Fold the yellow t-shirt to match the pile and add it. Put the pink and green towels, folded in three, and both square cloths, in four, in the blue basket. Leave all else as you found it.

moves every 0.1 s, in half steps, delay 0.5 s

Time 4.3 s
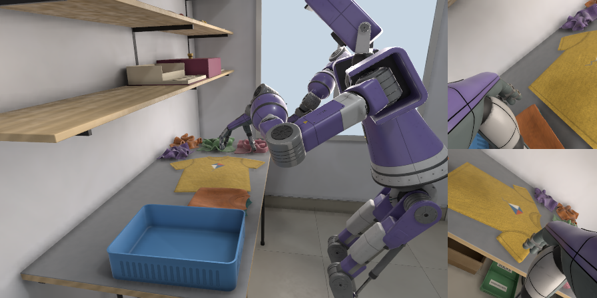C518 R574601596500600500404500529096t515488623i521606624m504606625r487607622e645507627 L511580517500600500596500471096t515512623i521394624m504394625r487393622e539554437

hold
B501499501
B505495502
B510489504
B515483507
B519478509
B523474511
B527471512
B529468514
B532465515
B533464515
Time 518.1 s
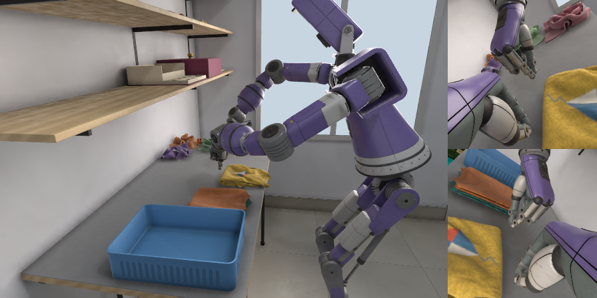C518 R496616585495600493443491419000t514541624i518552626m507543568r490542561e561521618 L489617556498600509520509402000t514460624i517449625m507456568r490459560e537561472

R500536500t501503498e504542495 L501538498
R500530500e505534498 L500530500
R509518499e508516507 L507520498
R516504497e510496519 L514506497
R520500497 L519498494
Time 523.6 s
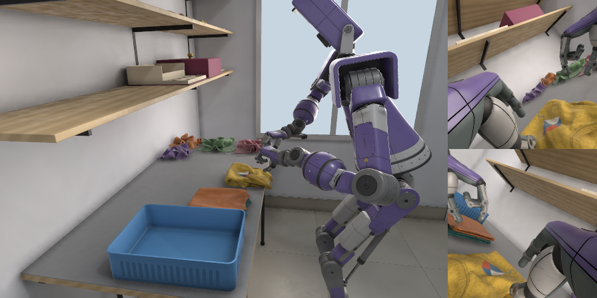C518 R548610581442577472431436466018t514524624i516570626m506543575r490540566e630543648 L539610536458577549549564441020t515477624i515428626m506457574r490460566e607586433

R545554493493510521500t500498500i500502500 L542554483517490517500t500504500i500497499
R541550493492510523500t500495500i500505500 L538550484517490517500t500503500
R534544493492510523500t500498500i500502499 L533542486517490517500t500504500i500496500
R528536493491510520500t500495500i500504499 L527534489517490517500
R521526495492508516500 L520524492512492513500e498508525
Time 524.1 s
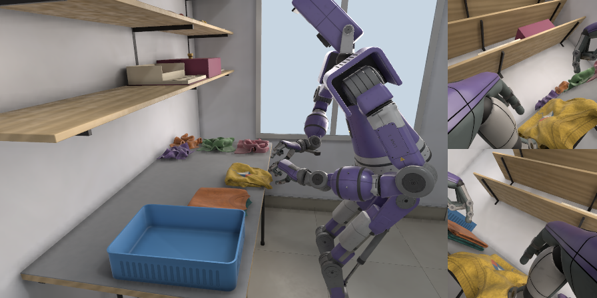C518 R561622578425561473443421478025t515519624i515575626m506543575r490540566e632557642 L551621530443561555543579456028t515483624i515423626m506457574r490460566e641585450

L510510497506496506500e494506504
hold
hold
hold
L500500500
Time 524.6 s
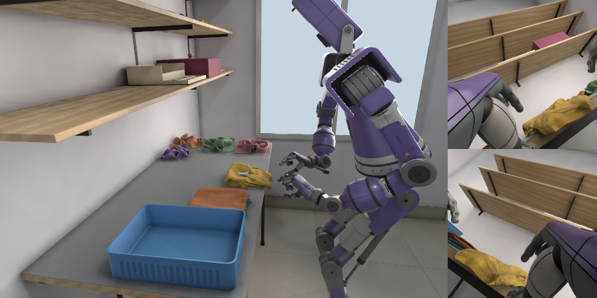C518 R570632577413543475459410489034t515513624i515581625m506543575r490540566e633573632 L559631527430544557534590472035t515487624i515419625m506457574r490460566e648586464

R496502499499500502500 L497502503502500501500
R467516484499502510500e475530476 L480518531506500506500e460528516
R437532469498502516500 L459534562512500515500e420550533
R427528466496500516500 L451530565512500515500e415548542
R441512475496500511500 L457514548507500509500
R453504483 L468504537
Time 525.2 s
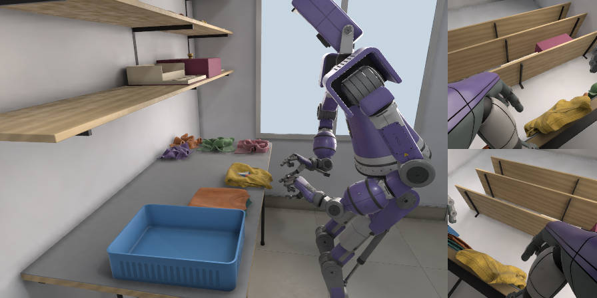C518 R570632577413542476459409489035t515512624i515581625m506543575r490540566e633573631 L559631527430543557533590473035t515488624i515418626m506457574r490460566e647586464

R460502488 L470500530
R465498496 L472498518500500500500
R476494502t500503500i499498500 L478496509t500497500i500502500
R489492502t501505500i500497500m500500499 L487494502499500497500t500496500i500503500
R495490502501500496500t501510499i501492499m500500498r500500498 L496490501497500497500t501491499i501508499m500500498r500500498
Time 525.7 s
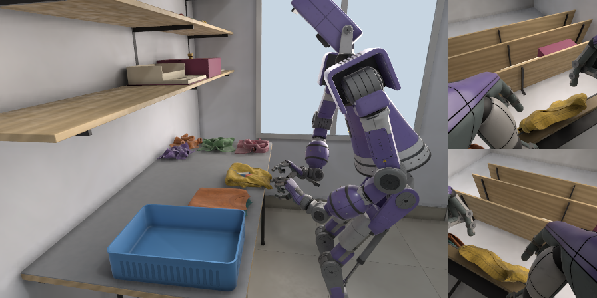C518 R555636570408531475470405492035t515512624i515581625m506543575r490540566e623584620 L549636540426531560524595481035t515488624i515418626m506457574r490460566e630596473

R499490502502500494500t500504500i500496500m501500500r500500501 L500490500495500496500t500496500i500503500m499500500r500501500
R500492500503500492500t500502500i500497500r500500501 L500490500496500494500t500497500i500503500m499500500
R500494500503500491500t500507499i500492499m500500499r500500499 L500494500494500492500t500493499i500508499m500500499r500500499
R500494500503500491500t500503500i500496500m499500500r499500500 L501494498494500492500t500498500i500504500m501500501r500499501
R500494500501500492500t500503500i500496500r500500501 L501494498494500494500t500497500i500504500
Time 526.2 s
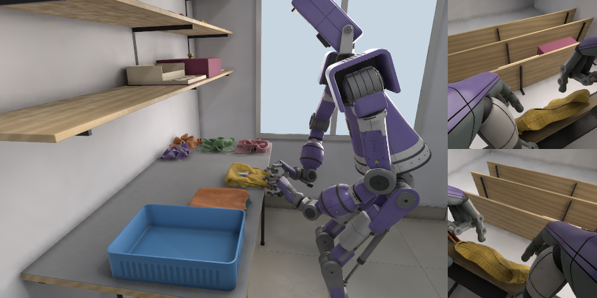C518 R549635569408531475470405492030t515516624i515579625m506543574r490540566e621584621 L543635543426532559525595480031t515485624i515421626m506457574r490460566e628597475

R501496498501500492500m500500501r500500501 L500496500494500494500t500501501i500499501m500500501r500500501
R502496501503500492500t500507499i501493499m500500499r500500498 L500496500496500494500t500494500i500506499m500500499r500500499
R502496501502500494500t500502500i500497500m500501501r500500499 L503496499497500497500t500498500i500503500m499500500r500501500
R502498501501500496500t499503501i499497501r500500501 L503498499497500497500t500496500i500504500
R502500501501500496500t499501501i499499501r500500501 L501500498497500497500t500497500i500503500m500500501
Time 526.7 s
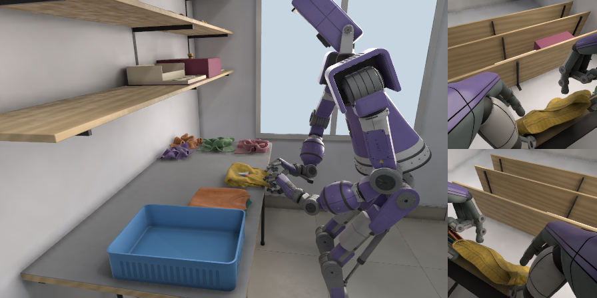C518 R549634570411539476462408489019t515523624i515571625m506543573r490540565e623580625 L543634543428539558530592476020t515477624i516429625m506457574r490460565e632595472

R502500501501500496500t500503500i500496500r500500501 L501500498497500497500i500504500
R502500501501500496500t500505500i500494500 L503500499497500497500t500497500i500504500r500499500
R504502501501500496500t500505500i500494500 L503500499499500497500t500497500i500504500
Rt500504500i500495500 L503502499t500497500i500504500
Rt500505500i501494500 Lt500497500i500504500
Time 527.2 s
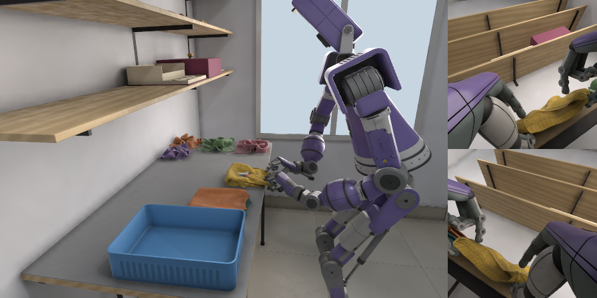C518 R549633570413544477457410488014t515526624i515567626m506544574r490540566e624578627 L544633543430544556534590472014t515474624i516432625m506457574r490460566e634594470

R500500500t500505500i501494500 Lt500497500i500504500
Ri501494500 Lt499497500i500505500
Rt500505500i501494500 Lt499496500i500505500
R496490501499500497500t500505500i501494499 L496490501499500497500t500496500i501506500
R490478503499500496500t500505500i501494499 L489478502497500497500t500495500i501506500
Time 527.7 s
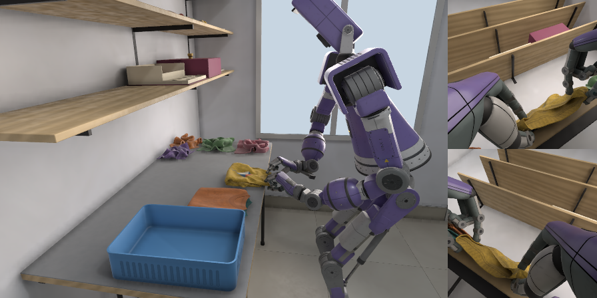C518 R550633570415547478455412487004t515532624i516560626m506544575r490540566e624577628 L544633542431547555536588471007t515470624i516438625m506457574r490459566e634594470

R485468505502502494500t500506499i501494498 L484468503495500496500t500495500i501507499
R483464505502502494500t500508499 L482464502496500494500t500495500i501507499
R481462506502502494500t501510497i501492498m500500499r500500499 L480462501496500494500t500494500i501507498
R478458507502502494500t501519494i502485494m500500497r500500497 L476460502496500494500t500493499i501507498
R471456509501500490500t502526490i503478490 L468454506494500494500t500492498i501506498
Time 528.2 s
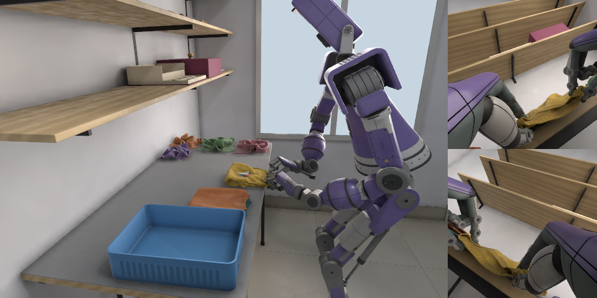C518 R549632570415548477454412488000t515538625i517553626m506544575r490540566e624576629 L543632542432548555537588470000t515466624i516444626m506457574r490459566e635594469

R462450510502500488500m500500497r500500497 L463450508493500491500t501484495i502513495m500500498r500500498
R455446514503500486500m500500497r500500497 L455444512491500488500t502478492i504520492m500500497r500500497
R452444515504500484500i503477490m500500497 L451444512491500488500t502474490i504522490m500500497
R455450512504500484500m500500497r500500497 L453450513490500488500m500500497r500500497
R462458510503500486500m500500497r500501497 L461460509490500488500m500500497r500500497
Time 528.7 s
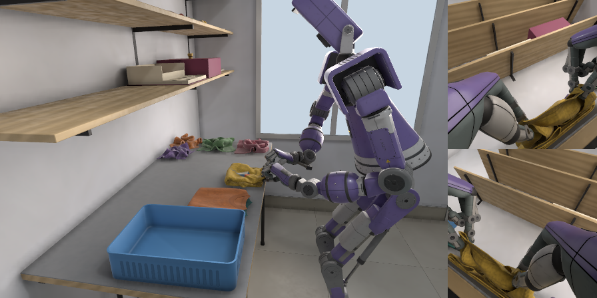C518 R544622572418553480448415487000t515538626i516552626m506544573r490540564e625569635 L538622543434554553542584466000t515465626i517448626m506457575r490459566e633594465

R478476507503500491500m500500497 L477476505t502475491m500500497
Rm500500497r500501497 Lm500500497r500500497
R500498500m500500497r500501498 L500498500m500500497
Rr500501498 Lm500500497r500499497
Rm500501498r500501499 Lm500500497r500499497
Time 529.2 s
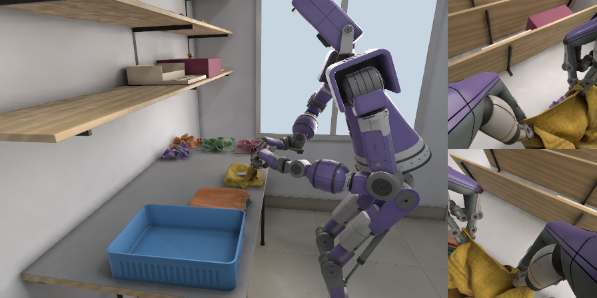C518 R533609575426565482437424485000t515538626i517552626m506544568r490540560e622560641 L526609546441565548550576459000t515464626i517448626m506457571r490459562e619597461

Rr500501499 Lm500500497
Lm500499498r500499498
hold
Lm500499499r500499499
Lm500499499
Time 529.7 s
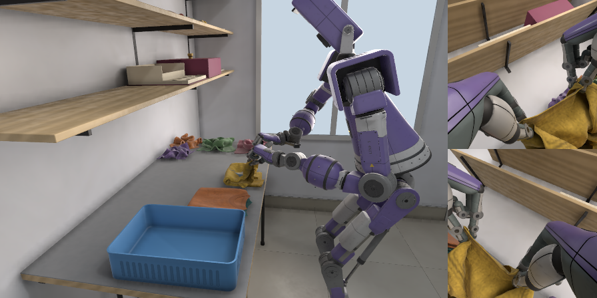C518 R531607575428567482435426484000t515538626i517552626m506544564r490542556e622559641 L525607546442566547552575458000t515463626i517448626m506457565r490459558e618597461

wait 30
R483486507501500498500 L483486505497500497500
R466470511502500494500 L464470511496500494500
R453460513501500492500e475476510 L451458512496500494500
R448454513500500494500e471474511 L447454513496500494500
R444450514502500494500 L443452516496500494500
R446452515503500492500 L443454516496500494500
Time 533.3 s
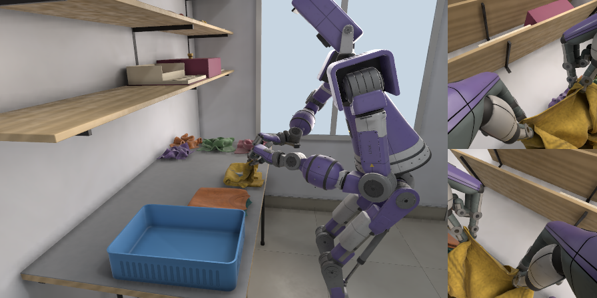C518 R531607575428567482435426484000t515538626i517552626m506545563r490543556e622559642 L524607546442567547552574458000t515463626i517448626m506455562r490457555e616598461

R443456516501498492500 L443456516496500494500
R445462517500498494500 L446462515494500494500
R448468515502500494500 L448468515496500494500
R448474513503502492500 L448472513496500494500
R448476515503500492500 L447476513496500494500
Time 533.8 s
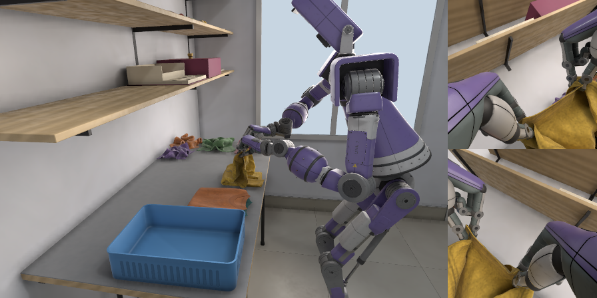C518 R518596579432571483431430483000t515538626i517552626m506545563r490543556e614552644 L511596550446572544556570455000t515463626i517448626m506455562r490457555e596599464

R446478515502500494500e458474498 L446478515495500496500
R450482514500500494500 L450482516495500496500
R455484514501500492500 L455482514496500494500
R460484511503500492500 L460484511496500494500
R469486508502502494500 L469488508498500495500
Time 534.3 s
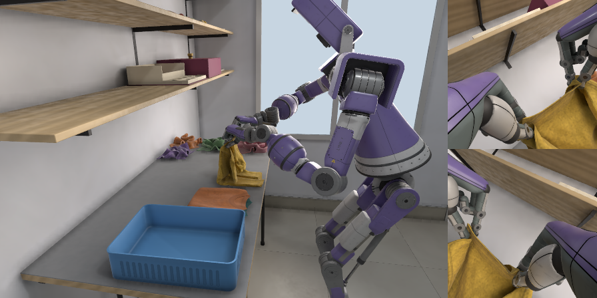C518 R503587583437576484426435481000t515538626i517552626m506545563r490543556e605547644 L497587553450577540560564452000t515464626i517448626m506455562r490457555e577595469

R483492505 L483494505497500497500
hold
hold
hold
hold
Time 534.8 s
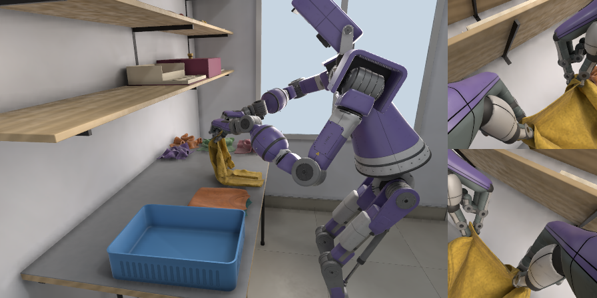C518 R491582586442580485422440480000t515538626i517552626m506545563r490543556e596541643 L484583557454581537563559449000t515464626i517448626m506455562r490457555e564589474

hold
hold
hold
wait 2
R512496496501494498500 L513494494502504501500
R526490492501488498500 L527488490502510501500
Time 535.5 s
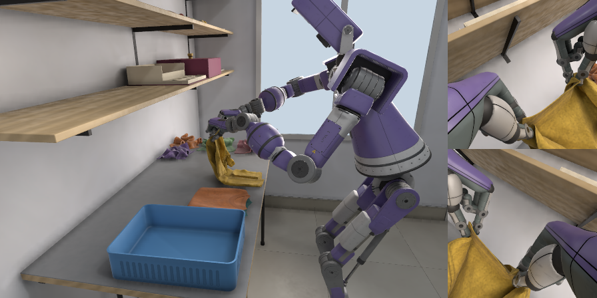C518 R490582587442580485422441481000t515538626i517552626m506545563r490543556e595541643 L483582557455581536563558449000t515464626i517448626m506455562r490457555e563589475

R536484489500484500500 L536486488500512500500
R538484488500484500500 L541486487500512500500
R536486488500486500500 L536488488500512500500
R532490488500486500500 L529488489500514500500
R523492483500486500500 L520492492500512500500
R516494478501486498500 L513494494500510500500
R509498474501488498500 L509498493500510500500
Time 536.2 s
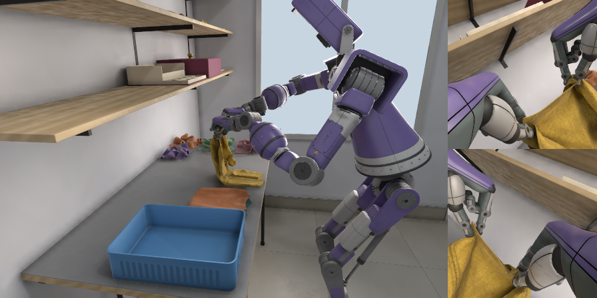C518 R497579585445581480424441473000t515538626i517552626m506545563r490543556e600537645 L490579555457581540559559445000t515464626i517448626m506455562r490457555e565589469

R506498466500488500500 L507498492502510501500
R503498461500488500500 L506498489500510500500
R503498463500488500500 L505498491500510500500
R501498468500488500500 L503498492500510500500
R501500475500490500500 L502500494501508498500
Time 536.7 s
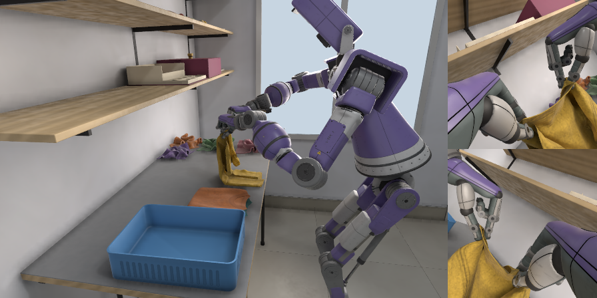C518 R503577579448581474428442464000t515538626i517552626m506545563r490543556e602535646 L496577553461581544553559439000t516464626i517448626m506455562r490457555e564587461

R501498485500494500500 L501498496
L501500498500502500500
hold
hold
hold
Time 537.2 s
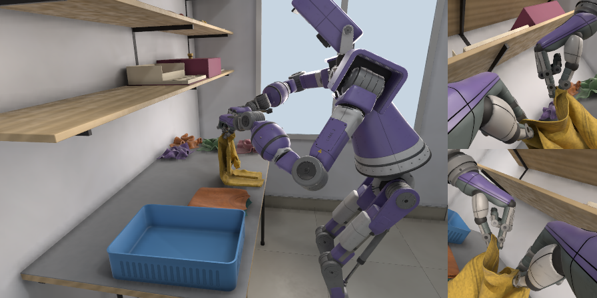C518 R504577570451581469432442456000t514538626i517552626m506545563r490543556e597534645 L497577551465581548547559435000t516464626i517448626m506455562r490457555e562584455

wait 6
R488510504 L490508505
R478520507500502500500 L480518508500498500500
R471528509500504500500 L473526511
R469528510 L473528511500496500500
R471530509500504500500 L475528510
R477528511499504502500 L480528508498496499500
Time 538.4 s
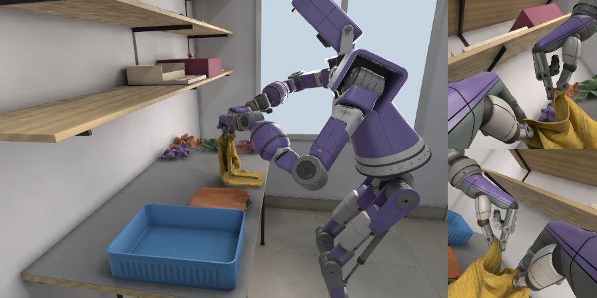C518 R504577570451581468432442456000t514538626i517552626m506545563r490543556e596534644 L497577551466581548547559434000t516464626i517448626m506455562r490457555e562583455

R484526509499504504500 L487524506499496502500
R490524509499504504500 L494524504503496503500
R497524509497504503500 L499524504505496504500
R502524511497506503500 L501524503503494503500
R512524513498510506500 L509524499503492503500
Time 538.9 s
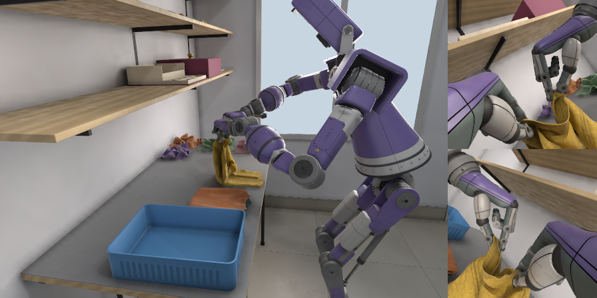C518 R496584572450581469431442458000t514538626i517552626m506545563r490543556e593541642 L490584554465581547548559435000t516464626i517448626m506455562r490457555e561584459

R522526514498514506500 L520526497505488504500
R535526515498516506500e554548496 L534526493505488504500
R546526514497516508500e563546495 L543526492505488504500
R551526512497516508500e569548491 L549528488504486506500
R552530508498516506500 L551530488504488506500
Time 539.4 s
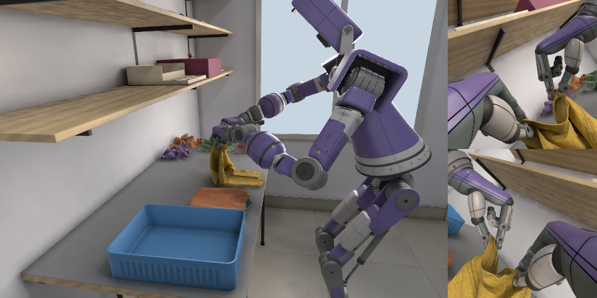C518 R494591575446579470431439462000t515538626i517552626m506545563r490543556e597551640 L489591555461579547550561439000t516464626i517448626m506455562r490457555e566588462

R550534503497512508500 L549532488504490506500
R549538500497508509500 L546536489506492506500
R547540498497506509500 L546538489506494506500
R548542496497506509500 L547542487506494506500
R549544494497506509500 L547544487506494506500
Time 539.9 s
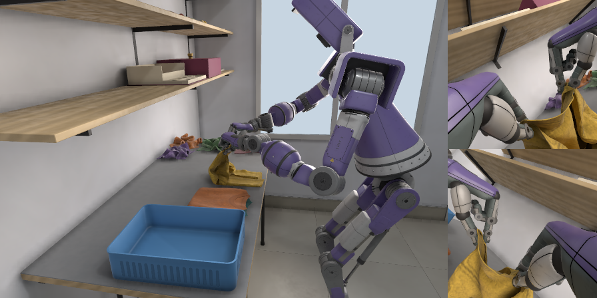C518 R505597579438575476430434473000t515538626i517552626m506545563r490543556e614564638 L499598552452575546554566448000t515463626i517448626m506455562r490457555e586597465

R545542493497506508500 L545542488506494506500
R543544492500504506500 L545542488504496506500
R543544492500502506500 L544542490504498506500
R541544491498502506500 L542542490504500506500
R539542491498502506500 L540542489502500505500
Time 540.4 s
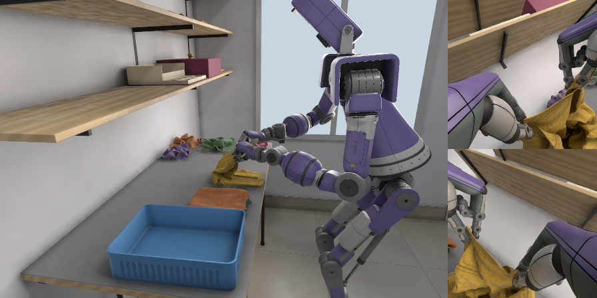C518 R518607579431569479434427480000t515538626i517552626m506545563r490543556e635581623 L512607549445569547553572455000t515463626i517448626m506455562r490457555e606599465

R532536492498500506500 L534536489503500503500
R525526494498500506500 L526528492503500503500
R514514497 L514516497503500503500
R505506498499500502500
L500500500
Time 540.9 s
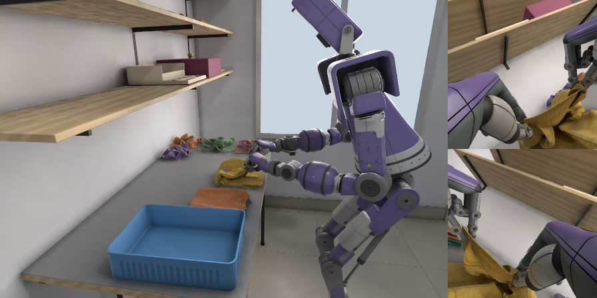C518 R529618577426564480438423483000t515538626i517552626m506545563r490543556e652593590 L523618546440564548550577460000t515463626i517448626m506455562r490457555e620598464

hold
hold
hold
hold
R497500501
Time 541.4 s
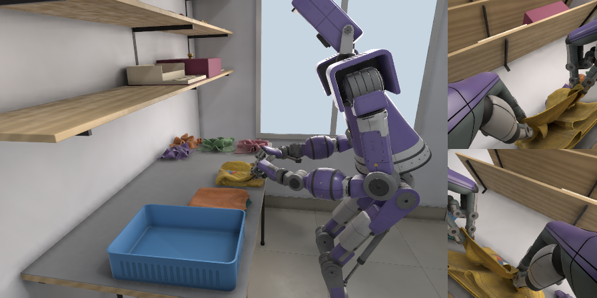C518 R534623575424561479441421484000t515538626i517552626m506545563r490543556e654594582 L528623545439561550548579461000t515463626i517448626m506455562r490457555e623597464

hold
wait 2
R495506502501500496500 L493506502499500497500
R488512504502500494500 L486512503495500496500
R483516505502500494500 L483516505495500496500
R481516506502502494500 L483518505496500494500
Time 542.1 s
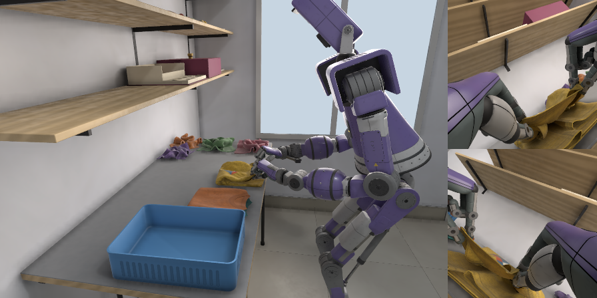C518 R533623576424561479441421484000t515538626i517552626m506545563r490543556e654594582 L528623545439561550548579461000t515463626i517448626m506455562r490457555e623597464

R483516505502500494500 L483518505496500494500
R488516504502500494500 L488516504498500495500
R490516503501500496500 L491514501499500497500
R494516500 L496514501
R496512501 L497514501
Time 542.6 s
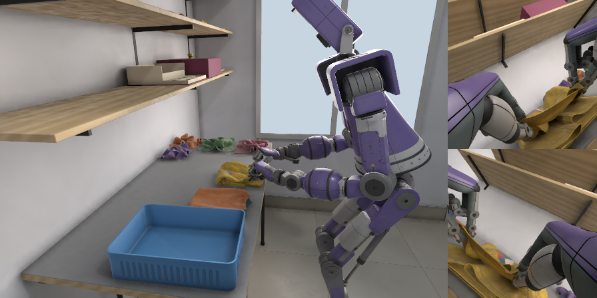C518 R530626577426565480438424483000t515538626i517552626m506545563r490543556e650595586 L525626546441565548550576459000t515463626i517448626m506455562r490457555e619598465

R497510501 L497510501
L498508499
R502504501 L501506498
R509504499 L507506498
R518504496 L517506495
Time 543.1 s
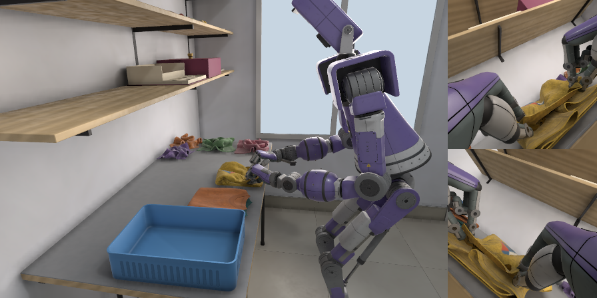C518 R528630577428567481435426482000t515538626i517552626m506545563r490543556e647596586 L523630547442567547552574458000t515463626i517448626m506455562r490457555e617599466

R525502494 L524504494
R527502495 L528504493
R527502495 L525504494
R527504495 L525504494
R525504494 L525504494
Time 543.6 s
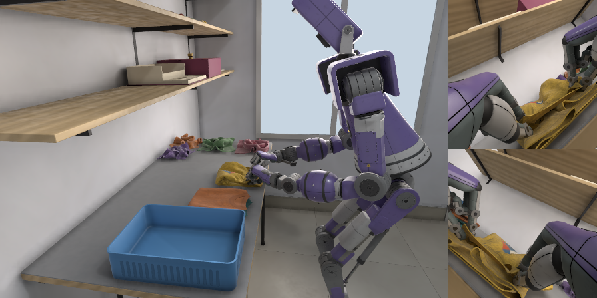C518 R529631577428567481436426482000t514539626i517552626m506545563r490543556e649595585 L524630546442566547552575458000t515462625i517447626m506455562r490457555e618598466

R526502492 L525504494
R528502493e524490498 L525504494
R527502495e523488502 L526504492
R525502494e522490497 L525504494
R525502494 L524504494498500499500
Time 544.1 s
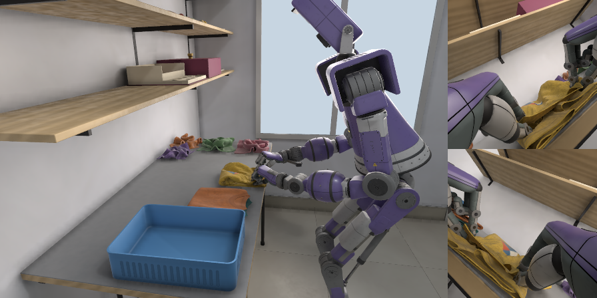C518 R536631575428567481436426482000t514539626i517552626m506545563r490543556e654594583 L530630545442566547552575458000t515462625i517447626m506455562r490457555e623597464

R516502497 L517504495
hold
hold
hold
hold
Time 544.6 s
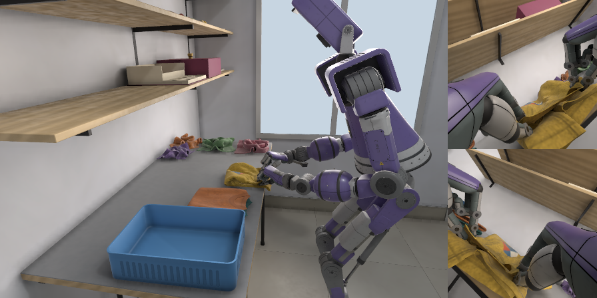C518 R543631574428567481436426482000t514539626i517552626m506545563r490543556e660591582 L536630544442567547552575458000t515462626i517447626m506455562r490457555e629595463

hold
hold
hold
hold
hold
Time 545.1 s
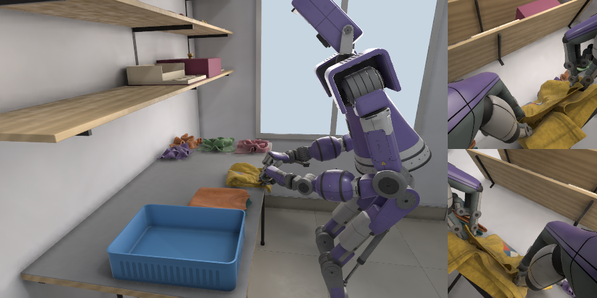C518 R543631574428567481436426482000t514539626i517552626m506545563r490543556e661591581 L537630543442567547552575458000t515462626i517447626m506455562r490457555e630595463

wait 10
R500490500 L500490500
R498474499 L498476499
R496462499 L496464499
R496458501 L494458500501500498500
R494454500 L494456500
R491452501 L493452502
R486450503501498498500 L489450502498502499500
R482448504 L482448504
R475444504501496498500 L475446506499502497500
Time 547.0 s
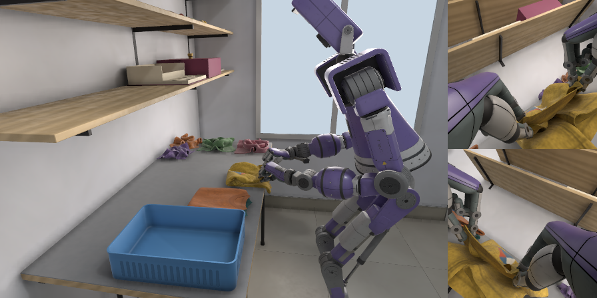C518 R543624574428567481435426482000t514538626i517552626m506545563r490543556e662589588 L536624543443567547553574458000t515463626i517447626m506455562r490457555e630595462

R471444504499496497500 L470446506499504497500
R468444506499496497500 L468444508499504497500
R468446506501496496500 L465444509499504497500
R466448505501494496500 L467446509497506497500
R464448504502490494500 L465448509497508497500
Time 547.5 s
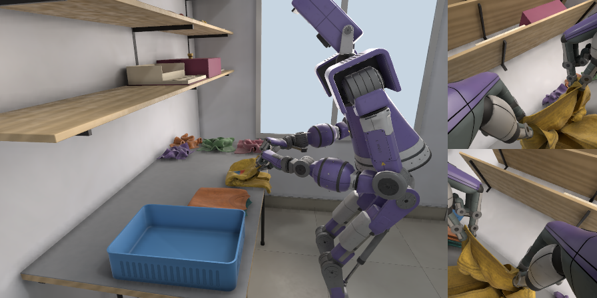C518 R538610574430568480435427481000t514538626i517552626m506545563r490543556e657582611 L532610544444569546553573456000t515463626i517447626m506455562r490457555e627595461

R463450502502486494500 L463450508497508497500
R462452499502486494500 L463450508495510496500
R465454496502488494500 L468454508496510494500
R470456494502488494500 L473458505496510494500
R476460489501488496500 L477462505499510497500
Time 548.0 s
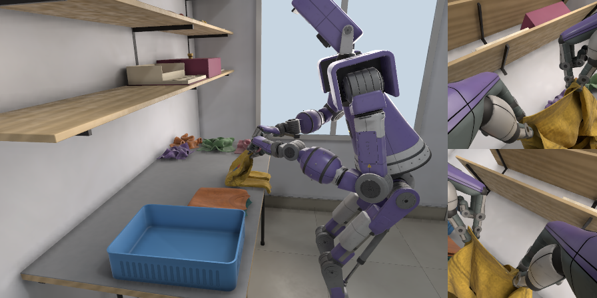C518 R530596575433571477433429477000t514538626i517552626m506545563r490543556e639568634 L523596546448571548553570452000t515463626i517447626m506455562r490457555e611598460

R478462486501490498500 L479464505500510500500
R481466481500490500500 L483470505500508500500
R482468479499490502500 L486472503500508500500
R484472479499490502500 L489476502500510500500
R487478483500490500500 L489480502500510500500
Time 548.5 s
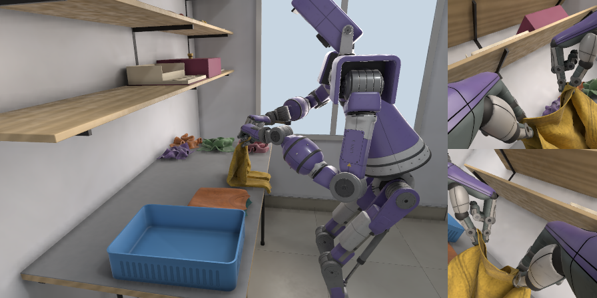C518 R521584574440575471433433468000t514538626i517552626m506545563r490543556e623554644 L515584548455575549551566445000t515463626i517447626m506455562r490457555e591597459

R493488491 L493488502
hold
hold
hold
hold
